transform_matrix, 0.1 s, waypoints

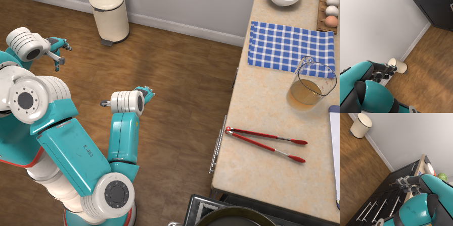R 191 -266 1120, 0 0 -100, 100 0 0, 63, tips 10 -8 81, 14 69 82, 3 70 83, -8 70 80, -19 69 68. L 254 -16 1159, 0 0 -100, -100 0 0, 63, tips 10 8 81, 14 -69 82, 3 -70 83, -8 -70 80, -19 -69 68. Camera -179 -458 1843, 45 13 -88, 28 -96 0
right matrix: -0.002 1.000 -0.001 0.191 1.000 0.002 -0.001 -0.266 -0.001 -0.001 -1.000 1.120; gripper: 0.063; thumb: 0.010 -0.008 0.081; index: 0.014 0.069 0.082; middle: 0.003 0.070 0.083; ring: -0.008 0.070 0.080; little: -0.019 0.069 0.068
left matrix: 0.000 -1.000 -0.001 0.254 -1.000 0.000 0.001 -0.016 -0.001 0.001 -1.000 1.159; gripper: 0.063; thumb: 0.010 0.008 0.081; index: 0.014 -0.069 0.082; middle: 0.003 -0.070 0.083; ring: -0.008 -0.070 0.080; little: -0.019 -0.069 0.068

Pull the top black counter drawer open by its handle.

right matrix: -0.011 1.000 -0.011 0.193 1.000 0.011 -0.015 -0.268 -0.015 -0.011 -1.000 1.120; gripper: 0.053; thumb: 0.010 0.004 0.082; index: 0.014 0.057 0.083; middle: 0.003 0.058 0.083; ring: -0.008 0.058 0.080; little: -0.019 0.060 0.072
